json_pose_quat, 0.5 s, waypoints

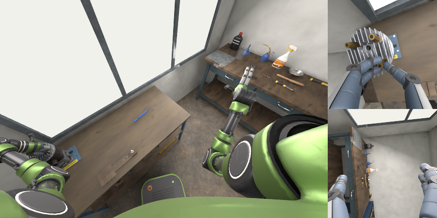R 547 -613 536, 77 -64 0, 0 0 100, 126, tips 0 -87 139, 12 86 140, -12 85 140. L 463 685 270, 13 24 -96, 16 -96 -22, 0, tips 0 9 144, 12 -9 147, -12 -7 145. Base. Camera 105 -14 1029, 56 -12 -82, -22 -98 0
{"right": {"position": [0.547, -0.613, 0.536], "rotation": [0.641, 0.640, 0.300, 0.299], "gripper": 0.126, "thumb": [0.000, -0.087, 0.139], "index": [0.012, 0.086, 0.140], "middle": [-0.012, 0.085, 0.140]}, "left": {"position": [0.463, 0.685, 0.270], "rotation": [0.114, -0.988, -0.070, -0.074], "gripper": 0.000, "thumb": [0.000, 0.009, 0.144], "index": [0.012, -0.009, 0.147], "middle": [-0.012, -0.007, 0.145]}, "base": [0.000, 0.000, 0.000]}

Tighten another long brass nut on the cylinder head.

{"right": {"position": [0.548, -0.613, 0.536], "rotation": [0.641, 0.640, 0.299, 0.300], "index": [0.012, 0.087, 0.139], "middle": [-0.012, 0.086, 0.139]}, "left": {"position": [0.465, 0.689, 0.277], "rotation": [0.059, -0.948, -0.306, -0.059], "gripper": 0.006, "thumb": [0.000, 0.013, 0.145], "index": [0.012, -0.013, 0.147], "middle": [-0.012, -0.010, 0.146]}}
